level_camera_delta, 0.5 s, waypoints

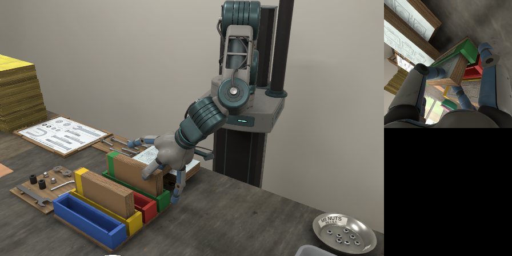R -105 504 811, -55 77 31, -54 -4 -84, 28, tips 0 -22 157, 97 0 156, 0 25 157, -98 0 155. Base. Camera 620, 0 41 91, 100 -1 0

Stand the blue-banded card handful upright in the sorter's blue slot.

R492457527488522477513t500491501i521500488m500505500r479500488 B500500500
